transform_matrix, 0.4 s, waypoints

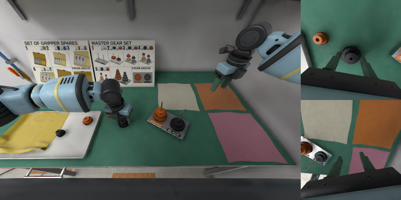R 544 -318 1003, 0 0 -100, 35 -94 0, 53. L 457 144 850, -1 0 -100, -17 -98 0, 60. Base. Head 0 49. Camera 190 0 1313, 66 0 -75, 0 -100 0
right matrix: 0.938 0.346 0.001 0.544 0.346 -0.938 -0.001 -0.318 0.000 0.002 -1.000 1.003; gripper: 0.053
left matrix: 0.985 -0.174 -0.007 0.457 -0.174 -0.985 -0.004 0.144 -0.006 0.005 -1.000 0.850; gripper: 0.060
base: 0.000 0.000 0.000
head: 0.001 0.849

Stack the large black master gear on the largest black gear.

right matrix: 0.938 0.346 0.000 0.544 0.346 -0.938 -0.002 -0.318 0.000 0.002 -1.000 1.003
left gripper: 0.023
head: 0.000 0.848
